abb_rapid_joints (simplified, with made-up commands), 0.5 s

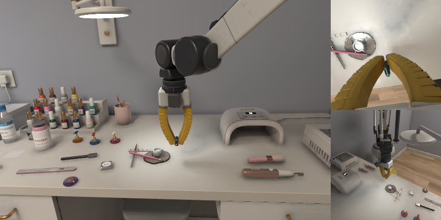R joints 5 43 125 0 90 39, 662 -61 70, -1 -1 -100, -70 -72 1, 4. Torso joints 6. Camera 210 339 379, 74 -59 -32, -64 -77 -5
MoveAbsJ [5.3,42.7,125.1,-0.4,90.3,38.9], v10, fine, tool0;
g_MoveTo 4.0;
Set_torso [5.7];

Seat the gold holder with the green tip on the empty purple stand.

MoveAbsJ [-4.4,49.2,119.1,-0.2,90.2,48.6], v300, fine, tool0;
g_MoveTo 5.0;
